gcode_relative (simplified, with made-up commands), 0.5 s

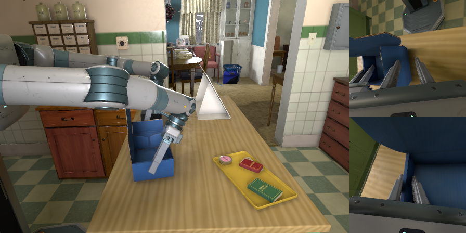R 594 -166 46, -53 -34 -78, 0 92 -40, 26. L 585 106 103, -33 -40 -85, -2 91 -42, 46. Base. Camera 585 -827 523, 13 91 -39, 99 -16 -3

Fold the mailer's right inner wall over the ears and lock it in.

T1 G91 G1 X3.1 Y2.2 Z-0.5 A0.3 B0.0 C0.7 S44.2
T2 G91 G1 X0.9 Y-39.1 Z-26.7 A5.4 B0.3 C0.0 S45.5
